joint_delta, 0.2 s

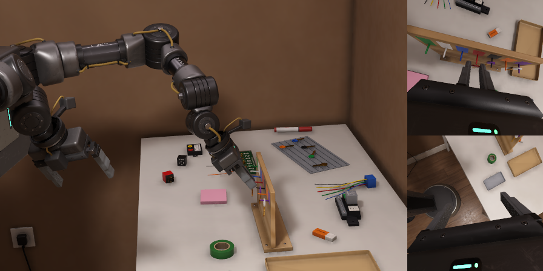R joints 118 35 -91 144 -59 2 -67, 382 -85 335, 20 47 -86, 97 1 24, 110. L joints 94 37 -110 95 -62 -32 -17, 654 323 142, 54 17 -83, 31 -95 0, 19. Torso joints 746. Base. Camera 950 -1243 930, -24 89 -38, 97 24 -5

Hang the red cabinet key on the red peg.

L498498500489506503491497 B500500500
